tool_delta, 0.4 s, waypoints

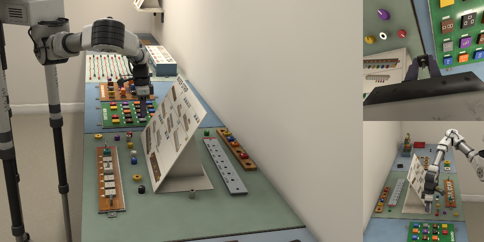R -131 584 1476, 6 100 1, -21 0 98, 26. Base. Camera 670, 2 39 92, 100 -4 0

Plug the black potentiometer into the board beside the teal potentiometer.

R545365497499501500474 B500500500
